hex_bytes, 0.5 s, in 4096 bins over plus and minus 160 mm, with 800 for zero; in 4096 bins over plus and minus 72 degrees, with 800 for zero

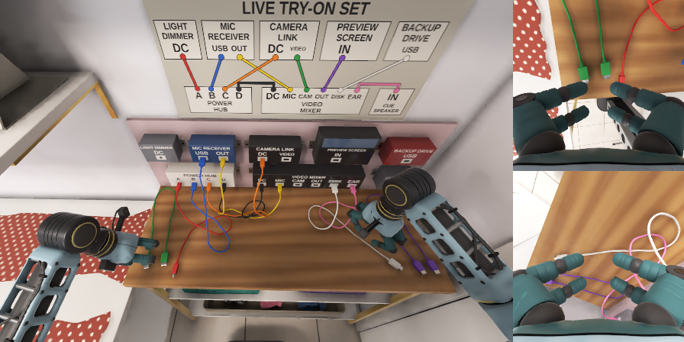R 308 570 271, 4 100 4, -59 -1 81, 31, tips 19 -24 109, 19 24 109, -19 23 109, -19 -24 109. L -301 588 218, 16 97 17, 99 -16 -3, 24, tips 19 21 110, 19 -20 109, -19 -20 109, -19 20 109. Base. Head 0 49. Camera 670, 0 75 66, 100 0 0

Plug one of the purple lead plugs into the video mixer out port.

6E366C8E582F805BA9B76800800800800800800800800800800800800800800800800800800C81800800800800800800800800800800800800800800800800800
